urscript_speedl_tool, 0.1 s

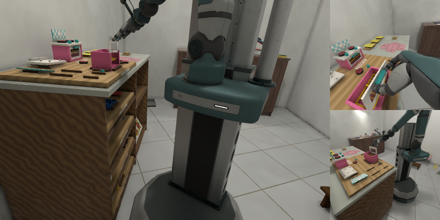R -227 48 954, -73 68 0, 3 3 100, 30, tips 16 16 124, 15 76 126, 6 45 63. Base. Camera 1012, 2 39 92, 100 -6 0

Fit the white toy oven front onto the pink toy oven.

speedl(in_tool([0.000, 0.000, 0.000, 0.00, 0.00, 0.00]), a=5)
rq_move(216)
set_thumb([0.000, 0.000, 0.000])
set_index([0.000, 0.000, 0.000])
set_middle([0.000, 0.000, 0.000])
set_base([0.000, 0.000, 0.00])
